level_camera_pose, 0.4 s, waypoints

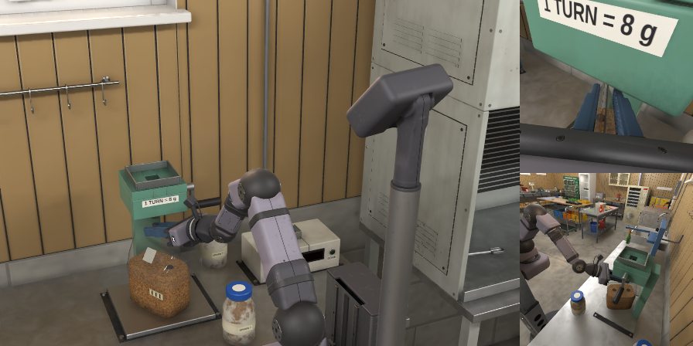R -292 925 1735, -76 31 57, 60 0 80, 23. Camera 1185, 0 40 92, 100 -1 0
R427731684424531557560500580023

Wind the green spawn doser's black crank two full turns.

R432731680424532557560501580070
